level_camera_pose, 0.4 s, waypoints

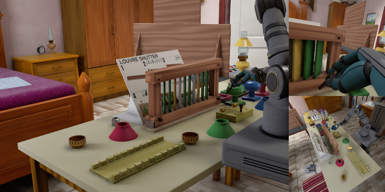R 392 330 1431, -69 66 29, 3 -37 93, 7, tips 14 30 105, 21 50 106, 5 49 106. Base. Camera 479, -1 25 97, 100 3 0
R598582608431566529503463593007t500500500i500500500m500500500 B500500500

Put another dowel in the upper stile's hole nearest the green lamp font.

R600575620417525550532448579000t501515495i498491497m500494497
